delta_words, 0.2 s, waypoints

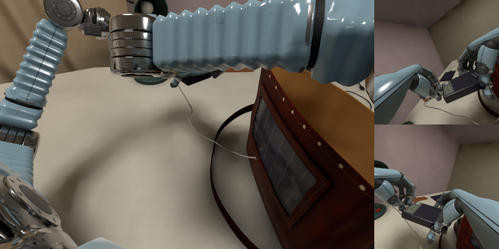R 8 250 444, -21 89 40, 76 -11 64, 75, tips 14 40 128, 24 132 128, 5 130 128, -12 128 122, -27 128 106. L -56 245 528, 37 93 -6, -73 25 -63, 6, tips 14 -80 125, 25 -101 127, 7 -104 128, -11 -99 123, -28 -100 106. Camera 495, 0 69 72, 100 0 0

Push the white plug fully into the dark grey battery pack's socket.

R left 3 away 3 tipaway 0 close 15t503514501i500487499m501492500r500496500l500500500 L left 2 down 1 away 4 tipaway 1 cw 2 tipleft 1 close 6t504486494i498508498m500509498r500501500l500499500
